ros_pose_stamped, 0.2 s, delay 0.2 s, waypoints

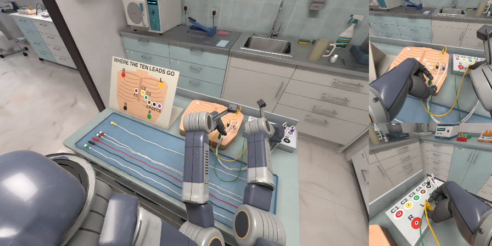R 721 -92 68, 59 18 -79, 34 -94 4, 9, tips 15 30 124, 15 65 125, 6 44 73, -10 41 65, -21 39 60. L 566 85 138, 28 -51 -81, -86 -51 2, 7, tips 15 -31 124, 16 -62 125, 6 -44 75, -10 -40 66, -21 -39 59. Base. Camera 107 36 618, 63 31 -71, 45 -90 0
right_pose: {position: {x: 0.7212, y: -0.0924, z: 0.0683}, orientation: {x: -0.930, y: -0.172, z: -0.321, w: 0.036}}
right_gripper: {position: 0.0094}
right_thumb: {thumb_x: 0.0152, thumb_y: 0.0299, thumb_z: 0.1239}
right_index: {index_x: 0.0155, index_y: 0.0649, index_z: 0.1251}
right_middle: {middle_x: 0.0064, middle_y: 0.0438, middle_z: 0.0734}
right_ring: {ring_x: -0.0099, ring_y: 0.0410, ring_z: 0.0652}
right_little: {little_x: -0.0214, little_y: 0.0392, little_z: 0.0598}
left_pose: {position: {x: 0.5664, y: 0.0846, z: 0.1384}, orientation: {x: 0.828, y: -0.471, z: 0.261, w: 0.158}}
left_gripper: {position: 0.0071}
left_thumb: {thumb_x: 0.0149, thumb_y: -0.0308, thumb_z: 0.1241}
left_index: {index_x: 0.0157, index_y: -0.0624, index_z: 0.1252}
left_middle: {middle_x: 0.0062, middle_y: -0.0436, middle_z: 0.0748}
left_ring: {ring_x: -0.0100, ring_y: -0.0403, ring_z: 0.0662}
left_little: {little_x: -0.0210, little_y: -0.0390, little_z: 0.0594}
base: {forward: 0.0000, left: 0.0000, turn_left: 0.000}

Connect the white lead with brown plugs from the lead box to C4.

right_pose: {position: {x: 0.6972, y: -0.0948, z: 0.0933}, orientation: {x: -0.931, y: -0.171, z: -0.321, w: 0.039}}
right_gripper: {position: 0.0077}
right_thumb: {thumb_x: 0.0153, thumb_y: 0.0315, thumb_z: 0.1239}
right_index: {index_x: 0.0155, index_y: 0.0622, index_z: 0.1252}
right_middle: {middle_x: 0.0063, middle_y: 0.0438, middle_z: 0.0740}
right_ring: {ring_x: -0.0099, ring_y: 0.0400, ring_z: 0.0658}
right_little: {little_x: -0.0212, little_y: 0.0394, little_z: 0.0595}
left_pose: {position: {x: 0.5616, y: 0.0976, z: 0.1911}, orientation: {x: 0.828, y: -0.498, z: 0.223, w: 0.127}}
left_gripper: {position: 0.0073}
left_thumb: {thumb_x: 0.0150, thumb_y: -0.0323, thumb_z: 0.1241}
left_index: {index_x: 0.0157, index_y: -0.0616, index_z: 0.1252}
left_middle: {middle_x: 0.0062, middle_y: -0.0435, middle_z: 0.0751}
left_ring: {ring_x: -0.0101, ring_y: -0.0404, ring_z: 0.0665}
left_little: {little_x: -0.0206, little_y: -0.0390, little_z: 0.0584}
base: {forward: 0.0005, left: 0.0004, turn_left: 0.000}
